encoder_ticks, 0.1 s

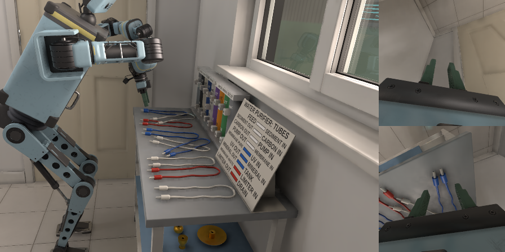R joints 126 -8 -109 98 -101 77 -62, 407 101 53, 27 -5 -96, 15 99 -1, 58. L joints 148 69 -109 128 -98 98 -69, 442 375 209, 22 30 -93, -82 57 -1, 28. Torso joints 365. Base. Camera 277 -1489 524, 21 91 -35, 98 -20 8
3482,1953,807,3164,894,2922,1339,58,3733,2836,812,3499,932,3161,1258,28,365,0,0,2048

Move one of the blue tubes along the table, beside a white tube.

3452,1945,778,3153,864,2903,1355,58,3733,2836,812,3499,932,3161,1258,28,365,0,0,2048
